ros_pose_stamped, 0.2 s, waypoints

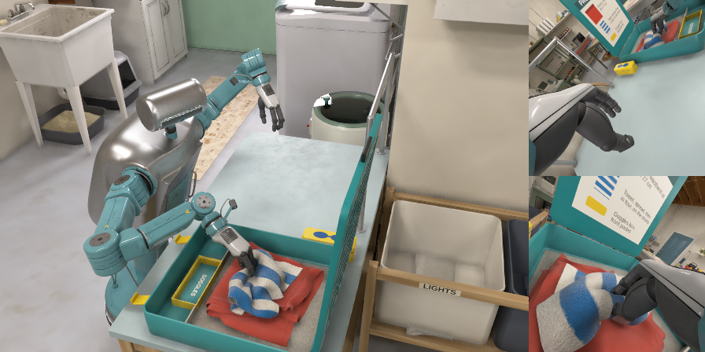R 594 -351 869, 36 0 -93, 75 -60 29, 2, tips 2 33 123, 21 46 124, 5 55 129. L 474 183 1022, 0 0 -100, -82 57 0, 50, tips 15 -14 125, 21 -79 126, 4 -79 126. Base. Camera 993 -1283 1893, -29 77 -57, 94 33 -4
right_pose: {position: {x: 0.5940, y: -0.3508, z: 0.8691}, orientation: {x: 0.878, y: 0.442, z: 0.164, w: 0.082}}
right_gripper: {position: 0.0020}
right_thumb: {thumb_x: 0.0021, thumb_y: 0.0334, thumb_z: 0.1229}
right_index: {index_x: 0.0209, index_y: 0.0463, index_z: 0.1243}
right_middle: {middle_x: 0.0046, middle_y: 0.0545, middle_z: 0.1289}
left_pose: {position: {x: 0.4742, y: 0.1834, z: 1.0222}, orientation: {x: 0.463, y: -0.886, z: 0.000, w: 0.001}}
left_gripper: {position: 0.0497}
left_thumb: {thumb_x: 0.0151, thumb_y: -0.0144, thumb_z: 0.1246}
left_index: {index_x: 0.0211, index_y: -0.0792, index_z: 0.1256}
left_middle: {middle_x: 0.0041, middle_y: -0.0791, middle_z: 0.1256}
base: {forward: 0.0000, left: 0.0000, turn_left: 0.000}

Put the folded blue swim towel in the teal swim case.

right_pose: {position: {x: 0.5917, y: -0.3551, z: 0.8721}, orientation: {x: 0.876, y: 0.445, z: 0.164, w: 0.082}}
right_gripper: {position: 0.0000}
right_thumb: {thumb_x: 0.0193, thumb_y: 0.0714, thumb_z: 0.1066}
right_index: {index_x: 0.0180, index_y: 0.0236, index_z: 0.1117}
right_middle: {middle_x: 0.0053, middle_y: 0.0344, middle_z: 0.1173}
left_pose: {position: {x: 0.4744, y: 0.1835, z: 1.0221}, orientation: {x: 0.463, y: -0.886, z: 0.000, w: 0.001}}
left_thumb: {thumb_x: 0.0150, thumb_y: -0.0146, thumb_z: 0.1246}
left_index: {index_x: 0.0210, index_y: -0.0798, index_z: 0.1256}
left_middle: {middle_x: 0.0041, middle_y: -0.0790, middle_z: 0.1256}
base: {forward: -0.0001, left: 0.0002, turn_left: 0.000}
